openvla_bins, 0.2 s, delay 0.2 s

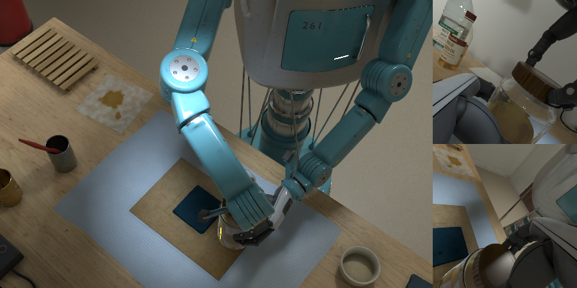R 50 132 1107, -1 55 83, 6 -83 55, 66, tips 15 6 125, 21 87 125, 4 87 125. L 50 178 1179, -97 18 19, -4 -84 54, 78, tips 15 -2 124, 21 -95 126, 4 -95 125. Camera 1182, 2 -55 -84

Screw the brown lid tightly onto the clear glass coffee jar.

128 128 128 128 128 128 135 128 128 128 128 128 128 128 128 128 128 128 128 128 128 128 169 128 128 128 128 128 128 128 128 128
